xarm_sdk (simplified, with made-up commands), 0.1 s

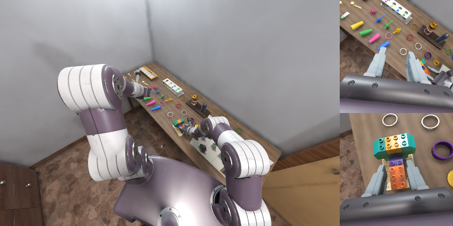R 487 82 81, 48 53 -70, 74 -67 0, 43. L 463 330 419, 71 0 -70, 0 -100 0, 43. Base. Camera 12 27 907, 56 20 -80, 34 -94 0
right.set_servo_cartesian([487.5, 82.3, 80.5, 179.8, -45.5, 48.0])
right.set_gripper_position(386)
left.set_servo_cartesian([462.9, 329.9, 418.7, -179.6, -45.5, -0.2])
left.set_gripper_position(386)
base.move(0.0, 0.0, 0.0)

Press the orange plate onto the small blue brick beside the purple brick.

right.set_servo_cartesian([488.0, 82.3, 81.2, 179.7, -45.3, 48.0])
right.set_gripper_position(391)
left.set_servo_cartesian([462.8, 329.6, 419.0, -179.5, -45.6, -0.3])
base.move(-0.1, -0.1, 0.0)
